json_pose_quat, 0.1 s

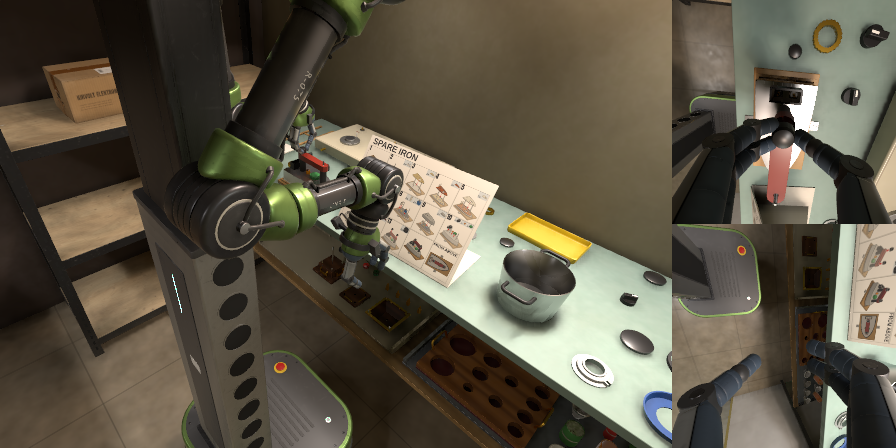R 161 -217 164, 31 1 -95, 95 4 31, 49, tips 0 -34 146, 12 32 147, -12 32 147. L 470 390 147, -1 -1 -100, 100 1 -1, 15, tips 0 18 145, 12 -14 146, -12 -14 146. Base. Camera -364 -641 775, 57 58 -59, 73 -68 4
{"right": {"position": [0.161, -0.217, 0.164], "rotation": [0.109, 0.685, 0.712, 0.111], "gripper": 0.049, "thumb": [0.000, -0.034, 0.146], "index": [0.012, 0.032, 0.147], "middle": [-0.012, 0.032, 0.147]}, "left": {"position": [0.470, 0.390, 0.147], "rotation": [0.000, -0.703, -0.711, 0.005], "gripper": 0.015, "thumb": [0.000, 0.018, 0.145], "index": [0.012, -0.014, 0.146], "middle": [-0.012, -0.014, 0.146]}, "base": [0.000, 0.000, 0.000]}

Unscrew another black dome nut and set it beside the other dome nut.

{"right": {"rotation": [0.109, 0.684, 0.712, 0.112], "gripper": 0.050, "index": [0.012, 0.033, 0.147], "middle": [-0.012, 0.033, 0.147]}, "left": {"position": [0.471, 0.389, 0.148], "rotation": [0.000, -0.663, -0.749, 0.001], "thumb": [0.000, 0.019, 0.145], "index": [0.012, -0.016, 0.146], "middle": [-0.012, -0.016, 0.147]}}
